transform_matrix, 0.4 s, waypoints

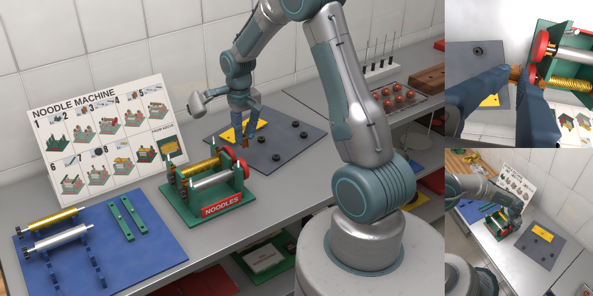R 521 -102 144, 1 -1 -100, 30 95 -1, 17. Base. Camera -326 705 928, 62 -54 -57, -68 -73 -5
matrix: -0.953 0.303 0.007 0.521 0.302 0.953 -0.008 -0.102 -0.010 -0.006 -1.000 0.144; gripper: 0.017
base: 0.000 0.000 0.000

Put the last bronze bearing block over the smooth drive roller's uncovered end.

matrix: -0.976 0.218 0.001 0.490 0.218 0.976 -0.001 -0.031 -0.002 -0.001 -1.000 0.153; gripper: 0.000
